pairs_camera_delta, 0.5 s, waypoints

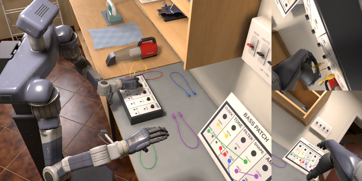R 76 201 1147, 70 27 66, 59 -75 -31, 96, tips 15 -12 123, 21 106 124, 4 106 125, -13 107 122, -28 104 102. L -9 -57 1699, 28 -38 89, -96 -17 23, 0, tips 17 -36 106, 19 -56 108, 6 -45 62, -11 -43 56, -22 -42 51. Base. Camera 2053, -3 -74 -67

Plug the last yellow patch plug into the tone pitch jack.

R: position x=+0 y=+0 z=+0 ring ring_x=+0 ring_y=+0 ring_z=+0 | L: position x=+0 y=+8 z=+12 rotation rx=+2.5 ry=+0.4 rz=-0.5 thumb thumb_x=+1 thumb_y=-9 thumb_z=-5 index index_x=+2 index_y=+10 index_z=-7 middle middle_x=+0 middle_y=+0 middle_z=+0 ring ring_x=+1 ring_y=-1 ring_z=-1 little little_x=+1 little_y=+1 little_z=+0 | base forward=+0 left=+0 turn_left=+0.0
